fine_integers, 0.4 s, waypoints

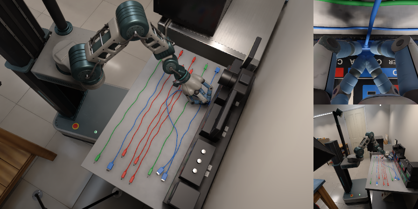R 715 14 48, 78 -15 -61, 56 61 56, 10, tips 0 -21 157, 23 0 157, 0 8 151, -8 0 151. Base. Camera 588 -470 1035, -9 37 -93, 96 27 2
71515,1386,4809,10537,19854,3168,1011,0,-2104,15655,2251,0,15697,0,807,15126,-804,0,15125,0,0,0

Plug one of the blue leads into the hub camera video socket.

71456,1413,4746,10374,19628,3305,816,0,-2269,15662,2318,0,15704,0,873,15138,-870,0,15137,70,0,-14
